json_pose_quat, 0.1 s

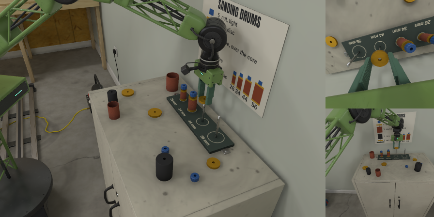R 1065 2 114, 0 0 -100, -55 84 0, 43. Base. Camera 1049 -810 656, -13 80 -59, 99 17 1
{"arm": {"position": [1.065, 0.002, 0.114], "rotation": [0.001, 0.286, -0.958, 0.001], "gripper": 0.043}, "base": [0.000, 0.000, 0.000]}

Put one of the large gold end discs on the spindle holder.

{"arm": {"position": [1.067, 0.005, 0.108], "rotation": [-0.001, 0.285, -0.959, 0.001], "gripper": 0.034}}
